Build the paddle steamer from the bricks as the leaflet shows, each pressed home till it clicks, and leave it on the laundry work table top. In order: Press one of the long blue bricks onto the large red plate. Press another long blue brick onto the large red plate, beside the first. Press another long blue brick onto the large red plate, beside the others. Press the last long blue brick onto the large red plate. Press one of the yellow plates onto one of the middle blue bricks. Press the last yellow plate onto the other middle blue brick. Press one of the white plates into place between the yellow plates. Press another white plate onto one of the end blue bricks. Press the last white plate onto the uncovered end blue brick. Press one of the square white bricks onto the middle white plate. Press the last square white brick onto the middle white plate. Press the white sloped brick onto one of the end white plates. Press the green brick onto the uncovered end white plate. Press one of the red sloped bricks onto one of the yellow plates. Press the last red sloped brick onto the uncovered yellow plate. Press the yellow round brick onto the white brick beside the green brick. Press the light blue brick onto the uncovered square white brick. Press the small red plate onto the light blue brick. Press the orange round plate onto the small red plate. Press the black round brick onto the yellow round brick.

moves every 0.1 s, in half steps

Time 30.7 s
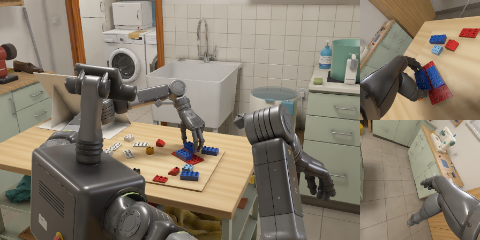C521 R557615421500600500587500549096t515488623i521606624m504606625r487607622l472604602e532621352 L504659583499600501438499579057t514489624i524417625m506417625r490457556l478458551e421617576

hold
hold
L498498498500502500500
L498500498
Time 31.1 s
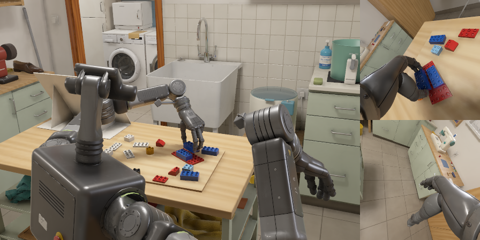C521 R556615421500600500587500549096t515488623i521606624m504606625r487607622l472604602e532621352 L504658583499600501439499579057t514489624i524417625m506417625r490457556l478458551e421617576

L496504496498498500500
L494510497
L492514497
L494516499
